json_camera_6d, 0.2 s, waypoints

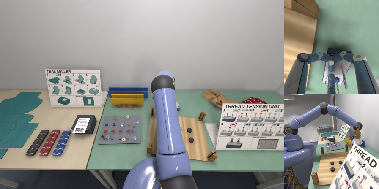R 175 95 981, 0 73 68, 34 -64 69, 8, tips 0 -13 133, 10 6 132, -11 5 132. Base. Camera 788, 0 -72 -69
{"arm": {"position": [0.175, 0.095, 0.981], "rotation": [-0.940, -0.230, 0.251, 0.341, -0.644, 0.685], "gripper": 0.008, "thumb": [0.000, -0.013, 0.133], "index": [0.010, 0.006, 0.132], "middle": [-0.011, 0.005, 0.132]}, "base": [0.000, 0.000, 0.000]}

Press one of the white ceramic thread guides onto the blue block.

{"arm": {"position": [0.175, 0.098, 0.984], "rotation": [-0.940, -0.225, 0.256, 0.341, -0.647, 0.682], "gripper": 0.000, "thumb": [0.000, -0.008, 0.129], "index": [0.003, 0.001, 0.127], "middle": [-0.004, 0.001, 0.126]}, "base": [0.000, 0.000, 0.000]}
